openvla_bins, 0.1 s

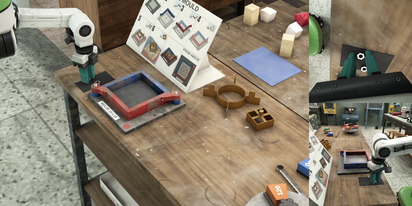R -256 -99 1933, 1 78 63, 51 -55 67, 27. Base. Camera 1164, -1 -77 -63

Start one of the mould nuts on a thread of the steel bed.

128 128 128 128 128 128 74 128 128 128
